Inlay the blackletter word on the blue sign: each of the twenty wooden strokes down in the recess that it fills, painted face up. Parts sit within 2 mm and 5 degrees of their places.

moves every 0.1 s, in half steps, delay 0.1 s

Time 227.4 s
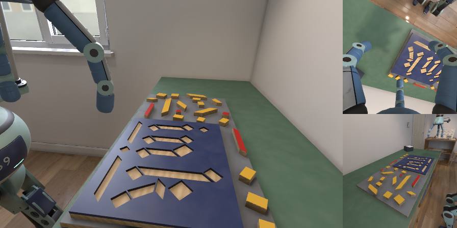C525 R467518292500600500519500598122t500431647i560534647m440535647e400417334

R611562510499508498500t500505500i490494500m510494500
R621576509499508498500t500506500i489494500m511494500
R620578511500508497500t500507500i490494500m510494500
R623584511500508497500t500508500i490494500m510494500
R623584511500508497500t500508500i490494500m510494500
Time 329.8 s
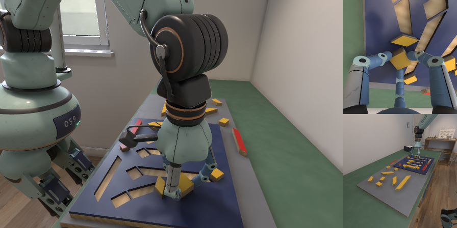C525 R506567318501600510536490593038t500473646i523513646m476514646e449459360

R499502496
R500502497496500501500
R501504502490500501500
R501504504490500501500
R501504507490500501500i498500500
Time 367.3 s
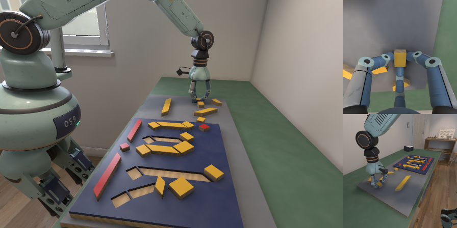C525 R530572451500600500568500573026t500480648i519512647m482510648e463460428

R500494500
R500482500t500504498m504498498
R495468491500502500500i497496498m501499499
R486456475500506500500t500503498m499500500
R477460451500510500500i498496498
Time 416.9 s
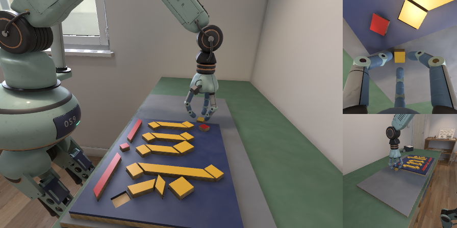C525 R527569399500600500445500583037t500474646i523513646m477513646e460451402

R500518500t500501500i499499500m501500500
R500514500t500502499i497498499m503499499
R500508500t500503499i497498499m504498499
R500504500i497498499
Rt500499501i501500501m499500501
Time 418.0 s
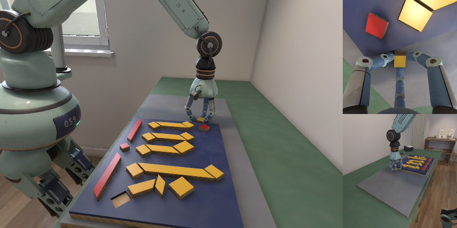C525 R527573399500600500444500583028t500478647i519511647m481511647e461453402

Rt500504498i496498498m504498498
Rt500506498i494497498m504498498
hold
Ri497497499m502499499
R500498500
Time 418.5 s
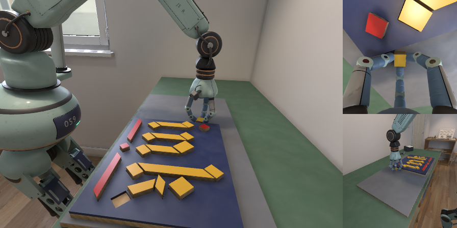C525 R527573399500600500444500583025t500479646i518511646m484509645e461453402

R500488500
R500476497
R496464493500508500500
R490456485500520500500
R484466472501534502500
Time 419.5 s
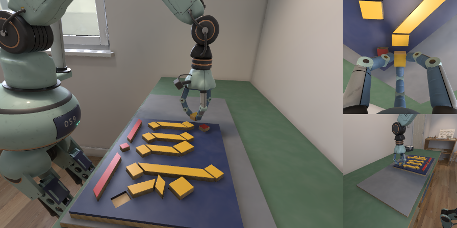C525 R521563387499600501488499599025t500479646i518511646m484509645e455445397

R470500449500560503500
R469500448497562503500
R471500448497560503500
R471500448500560503500
R470500447500562503500
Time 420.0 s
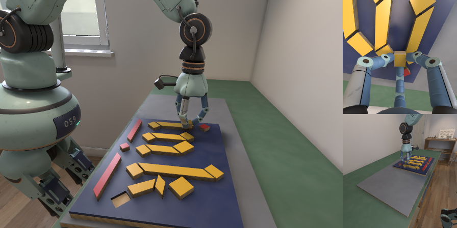C525 R512563373497600501545500589024t500479646i518511646m484509645e451443390

R470500447497562503500
R470500449495560504500
R470500449497560503500
R470500447497562503500
R470500447497562503500
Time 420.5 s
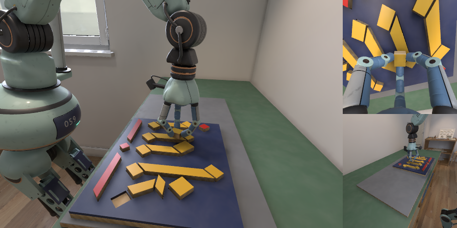C525 R503563357495600501590504544024t500479646i518511646m484509645e447442382

R470500449497560503500
R470500449495562504500
R470500447495562504500
R470500447495562504500
R470500449497560503500
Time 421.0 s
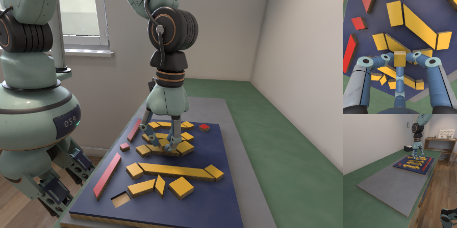C525 R495563343493600502599507486024t500479646i518511646m484509645e444442375

R470500449494560502500
R470500447494562502500
R471500448494560502500
R470500447495562504500
R470500449495560504500
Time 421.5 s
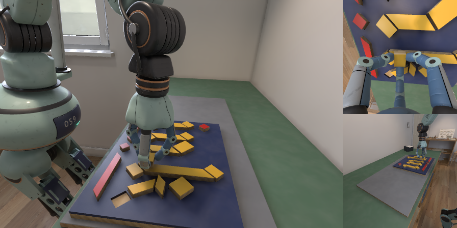C525 R486563328491600502574508433024t500479646i518511646m484509645e441443368

R470500449494560502500
R470500449493560504500
R474502454494554502500
R478504459494548502500
R482506470497536503500
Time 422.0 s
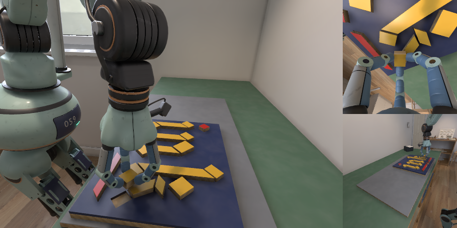C525 R479563316490599502533505406024t500479646i518511646m484509645e439445363

R490506482498522501500i497496498m501500500
R495504491498510501500
hold
hold
hold
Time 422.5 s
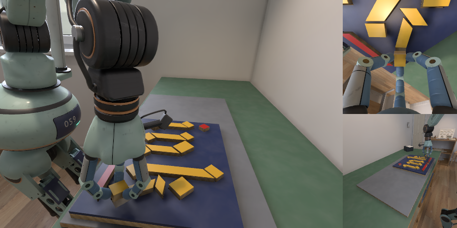C525 R476564311489599503514504401025t500479646i518511646m484510646e439447360

hold
R500504500502500496500
R500506500503500495500
R500510500503500495500
R501512502
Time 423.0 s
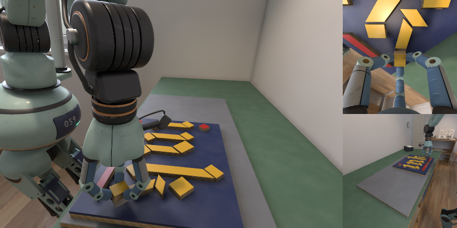C525 R477566312492600504514505401025t500479646i518511646m484510646e438447359

R500510500
R500508500
R500506500
R500506500
R503504500
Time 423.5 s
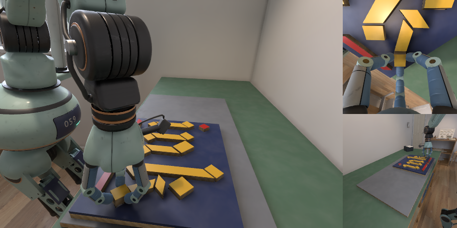C525 R477568312492600504514506401025t500479646i518511646m484510646e439448358

R504504499500500497500
R503504500499500493500
R498504501498500489500
R496504501497500487500
R494506500497500487500i497497499m501498499
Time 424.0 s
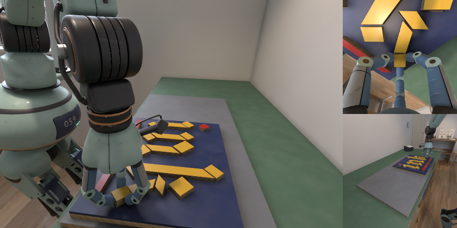C525 R477569312499600503515503401025t500479646i518511646m484510646e437446359

hold
hold
hold
Rt500501500i498499499m501500500
Rt500501500i500500499m500501500
Rt500498500i502501500m498501500
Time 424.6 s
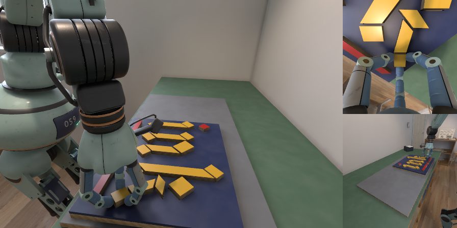C525 R477569312503600502515502401025t500479646i518511646m484509646e436445359

Rt500498500i502501500m498501500
hold
hold
Rt500499500m497501500
Ri501500501m497502501
R500494500t500499500
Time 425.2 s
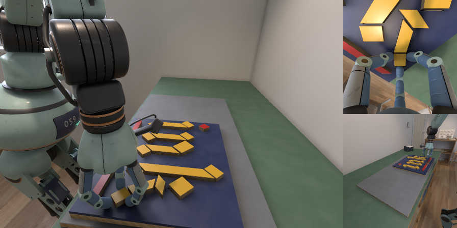C525 R477569312503600502515502401030t500476646i520512646m481511646e436445359

R500486500t500499500m498501501
R498482501
R500480500498500501500
R502484499
R500494500498500504500
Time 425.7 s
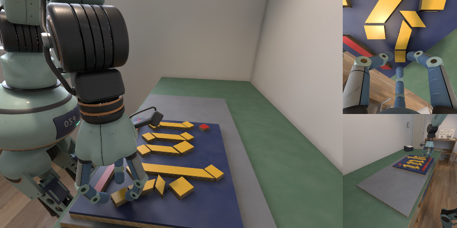C525 R477565312502600502515501401033t500475646i521513647m479512647e435443360

R500500500498500504500
hold
R500500500498500501500
hold
hold
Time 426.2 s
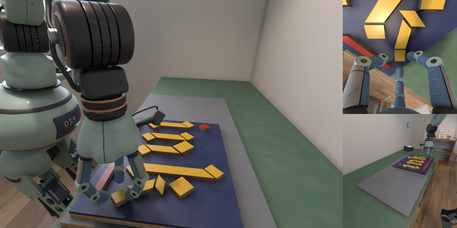C525 R476565312500600500515500401033t500475646i521513647m479512647e436443361

R492486509t500494500i505503500m495503500
R480468520t500482500i516509500m484509500
R462446538t500476500i522512500m479513500
R445428555
R435422569
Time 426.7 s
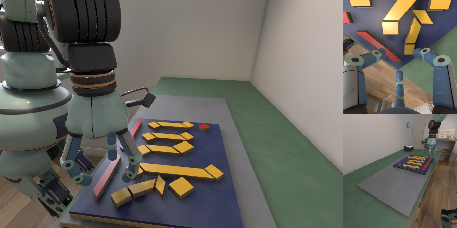C525 R470556318500600500515500401070t500456647i537521647m463521647e431436366

R426424577
R429444574
R438466563m499500500
R457486542
R474496525
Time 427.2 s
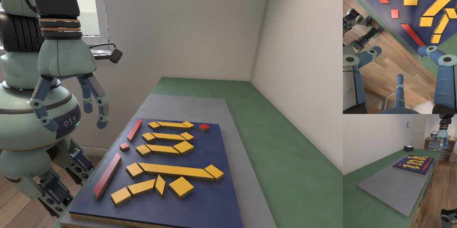C525 R452541337501600500515499401084t500450646i543525647m457525647e413418387

R488500513
hold
hold
hold
hold
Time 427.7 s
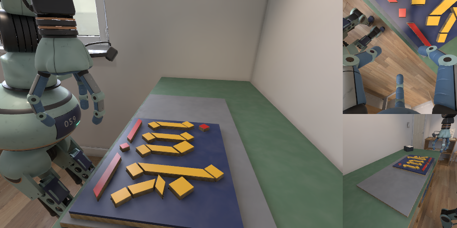C525 R450541339500600500515500401084t500450646i543525647m457525647e412418388

hold
hold
hold
hold
hold
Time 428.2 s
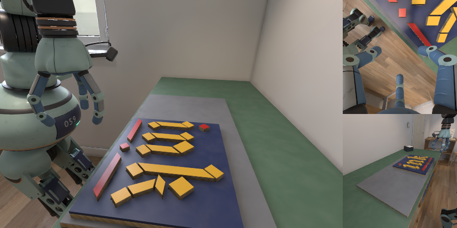C525 R450541339500600500515500401084t500450646i543525647m457525647e412418388

done
